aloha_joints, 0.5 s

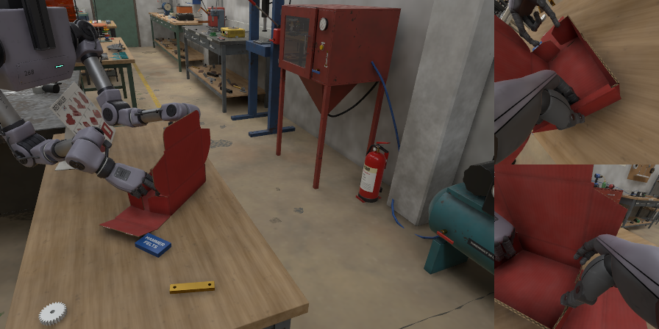R joints 13 -9 101 21 -72 4, 559 -108 867, 3 51 -86, 99 8 9, 73, tips 15 3 125, 25 92 126, 5 89 125, -11 40 66, -27 38 59. L joints 29 -12 77 13 -96 -75, 554 131 817, 4 22 -97, -15 97 21, 3, tips 13 -32 125, 21 -49 123, 5 -52 121, -12 -43 55, -28 -40 51. Torso joints 456. Base. Camera 1231 -862 1447, -35 82 -45, 92 39 1
[0.507, -0.203, 1.335, 0.227, -1.680, -1.317, 0.03, 0.013, -0.032, 0.125, 0.021, -0.049, 0.123, 0.005, -0.052, 0.121, -0.012, -0.043, 0.055, -0.028, -0.040, 0.051, 0.220, -0.150, 1.756, 0.367, -1.254, 0.074, 0.76, 0.015, 0.003, 0.125, 0.025, 0.092, 0.126, 0.005, 0.089, 0.125, -0.011, 0.040, 0.066, -0.027, 0.038, 0.059, 0.456, 0.000, 0.000, 0.000]

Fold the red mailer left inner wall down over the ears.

[0.501, -0.204, 1.324, 0.215, -1.674, -1.316, 0.00, 0.022, -0.082, 0.097, 0.019, -0.032, 0.115, 0.005, -0.039, 0.114, -0.012, -0.043, 0.055, -0.028, -0.040, 0.050, 0.249, -0.147, 1.730, 0.352, -1.366, 0.136, 1.00, 0.015, -0.005, 0.125, 0.025, 0.097, 0.126, 0.005, 0.118, 0.124, -0.011, 0.040, 0.066, -0.027, 0.038, 0.059, 0.454, 0.000, 0.000, 0.000]
